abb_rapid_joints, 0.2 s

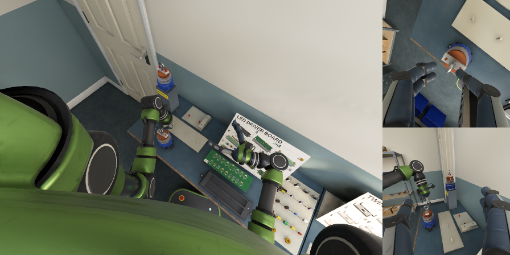R joints 4 -16 110 91 -102 4, 419 -11 397, 53 85 0, 85 -53 0, 126, tips 0 -75 146, 12 74 147, -12 74 147. L joints 17 -3 107 23 -104 89, 432 328 217, -4 31 -95, 18 -93 -31, 36, tips 0 27 146, 12 -26 146, -12 -26 147. Torso joints 839. Camera 94 22 1025, 43 15 -89, 33 -94 0
T_ROB_R: MoveAbsJ [3.7,-15.8,110.1,90.9,-101.7,4.3], vmax, fine, tool0;
T_ROB_R: g_MoveTo 126.1;
T_ROB_R: Set_thumb [0.0,-74.9,145.6];
T_ROB_R: Set_index [11.5,73.7,146.7];
T_ROB_R: Set_middle [-11.5,73.7,146.7];
T_ROB_L: MoveAbsJ [16.7,-2.9,107.1,22.6,-104.1,89.4], vmax, fine, tool0;
T_ROB_L: g_MoveTo 35.8;
T_ROB_L: Set_thumb [0.0,26.9,145.6];
T_ROB_L: Set_index [11.5,-25.7,146.3];
T_ROB_L: Set_middle [-11.5,-26.1,146.6];
Set_torso [839.0];

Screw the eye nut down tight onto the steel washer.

T_ROB_R: Set_thumb [0.0,-74.8,145.6];
T_ROB_R: Set_index [11.5,73.6,146.8];
T_ROB_R: Set_middle [-11.5,73.6,146.8];
T_ROB_L: MoveAbsJ [11.5,-6.7,110.5,11.1,-111.2,54.8], vmax, fine, tool0;
T_ROB_L: g_MoveTo 35.5;
T_ROB_L: Set_thumb [0.0,26.4,145.4];
T_ROB_L: Set_index [11.5,-25.8,146.3];
T_ROB_L: Set_middle [-11.5,-26.2,146.5];
